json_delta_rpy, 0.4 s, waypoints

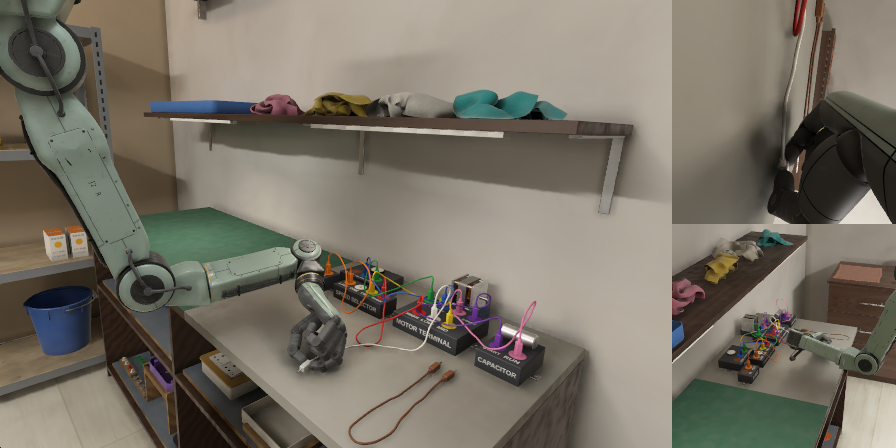R 399 -265 6, -77 -25 -59, 30 -95 0, 0, tips 22 42 128, 24 69 130, 8 52 81, -13 49 72. Base. Camera -25 -810 468, 65 72 -25, 75 -66 3

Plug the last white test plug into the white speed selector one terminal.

{"arm": {"position": {"x": 24.1, "y": -45.2, "z": 53.2}, "rotation": {"roll": -9.5, "pitch": -8.8, "yaw": 2.8}, "thumb": {"thumb_x": 2.0, "thumb_y": 5.9, "thumb_z": -2.4}, "index": {"index_x": 1.0, "index_y": -5.7, "index_z": -2.3}, "middle": {"middle_x": 0.0, "middle_y": 0.5, "middle_z": -4.2}, "ring": {"ring_x": 0.0, "ring_y": 1.3, "ring_z": -3.8}}, "base": {"forward": 0.2, "left": 0.0, "turn_left": 0.0}}
